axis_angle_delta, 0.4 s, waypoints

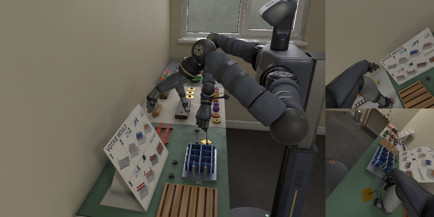R 328 -117 75, 0 0 -100, 10 99 0, 5, tips 18 32 106, 18 62 108, 6 43 74, -10 40 66, -22 39 60. L 449 400 426, 0 0 -100, -100 0 0, 96, tips 15 12 123, 21 -106 124, 4 -106 125, -13 -107 122, -28 -104 102. Base. Camera 319 1250 813, 16 -90 -41, -98 -17 -1

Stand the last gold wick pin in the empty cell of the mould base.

right position: -0.2 0.1 -2.4; rotation: -0.79 -0.16 0.60 0.9; gripper: 0.1; thumb: 0.0 0.5 0.0; index: 0.1 -0.6 0.0; middle: 0.0 0.0 0.0; ring: 0.0 0.0 0.0; little: 0.0 0.0 0.0
left position: 0.0 0.0 0.0
base: 0.0 0.0 0.0
